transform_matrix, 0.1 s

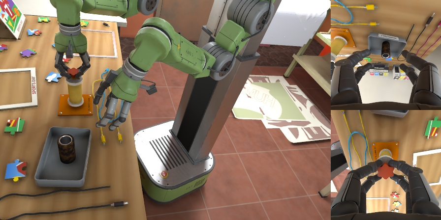R 563 -18 156, 0 0 -100, 95 -31 1, 13, tips 19 -15 145, 18 14 146, -18 16 146, -18 -18 146. L 550 230 194, 41 -11 -91, 26 97 0, 69, tips 19 43 146, 18 -42 146, -18 -42 146, -18 43 146. Base. Camera 737 692 706, -47 -55 -68, -85 50 18
right matrix: 0.305 0.952 0.004 0.563 0.952 -0.305 -0.004 -0.018 -0.002 0.005 -1.000 0.156; gripper: 0.013; thumb: 0.019 -0.015 0.145; index: 0.018 0.014 0.146; middle: -0.018 0.016 0.146; ring: -0.018 -0.018 0.146
left matrix: -0.874 0.261 0.409 0.550 0.237 0.965 -0.109 0.230 -0.423 0.002 -0.906 0.194; gripper: 0.069; thumb: 0.019 0.043 0.146; index: 0.018 -0.042 0.146; middle: -0.018 -0.042 0.146; ring: -0.018 0.043 0.146
base: 0.000 0.000 0.000

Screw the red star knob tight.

right matrix: 0.299 0.954 0.005 0.564 0.954 -0.299 -0.003 -0.019 -0.002 0.006 -1.000 0.157; gripper: 0.004; thumb: 0.018 -0.017 0.144; index: 0.018 0.014 0.144; middle: -0.018 0.014 0.144; ring: -0.018 -0.015 0.144
left matrix: -0.875 0.261 0.409 0.550 0.237 0.965 -0.108 0.230 -0.423 0.002 -0.906 0.194; middle: -0.018 -0.043 0.146
